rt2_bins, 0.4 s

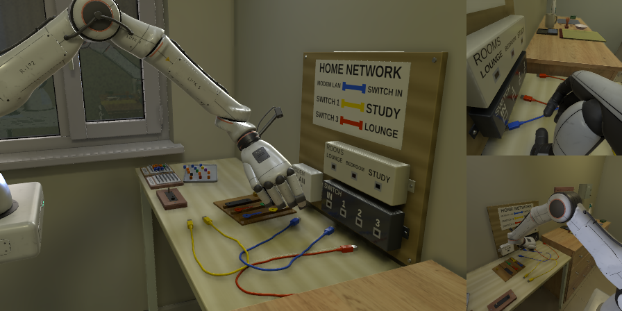R 788 -125 82, 49 -12 -86, -23 -97 0, 13, tips 24 42 155, 25 90 156, 9 62 105, -14 57 93, -30 55 84. Base. Camera 261 -917 462, 38 89 -26, 92 -40 0

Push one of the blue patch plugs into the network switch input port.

0 160 114 82 131 140 176 230 128 128 128 128 128 128 128 128 128 128 128 128 128 128 128 128 128 128
